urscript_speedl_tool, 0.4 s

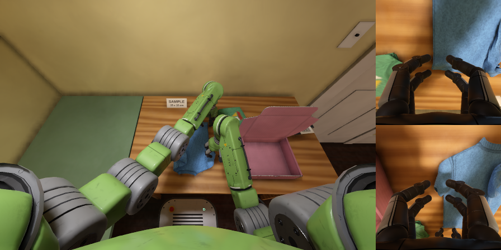R 137 681 269, 0 100 0, -100 0 0, 29, tips 18 -23 146, 18 22 147, -18 23 147, -18 -23 147. L 108 695 462, 0 100 -1, -100 0 0, 29, tips 18 22 147, 18 -22 147, -18 -23 147, -18 22 146. Base. Head 0 57. Camera 749, 0 84 54, 100 0 0

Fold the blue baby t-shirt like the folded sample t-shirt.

speedl(in_tool([0.000, 0.000, 0.000, 0.00, 0.00, 0.00]), a=5) # right
rq_move(196) # right
set_thumb([0.000, 0.000, 0.000]) # right
set_index([0.000, 0.000, 0.000]) # right
set_middle([0.000, 0.000, 0.000]) # right
set_ring([0.000, 0.000, 0.000]) # right
speedl(in_tool([-0.001, -0.005, 0.000, -0.01, -0.01, 0.00]), a=5) # left
rq_move(196) # left
set_thumb([0.000, 0.000, 0.000]) # left
set_index([0.000, 0.000, 0.000]) # left
set_middle([0.000, 0.000, 0.000]) # left
set_ring([0.000, 0.000, 0.000]) # left
set_base([0.000, 0.000, 0.000])
set_head([0.00, 0.00])
